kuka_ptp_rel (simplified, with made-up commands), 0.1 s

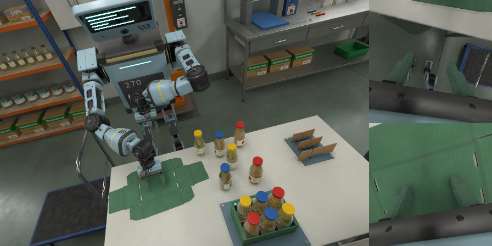R joints 73 6 -74 60 42 -71 51, 605 -30 18, 38 3 -93, 6 -100 0, 69. L joints 102 11 -104 119 70 -82 111, 332 -8 126, 23 -1 -97, 0 -100 1, 62. Torso joints 500. Base. Camera 1143 143 878, -73 4 -68, 19 97 -15

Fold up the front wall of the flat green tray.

R: PTP_REL {A1 -0.45, A2 3.21, A3 -1.05, A4 5.25, A5 -0.07, A6 -1.24, A7 2.77}
R: GRIP(69.9)
L: PTP_REL {A1 0.03, A2 0.09, A3 0.01, A4 0.14, A5 -0.04, A6 -0.01, A7 0.05}
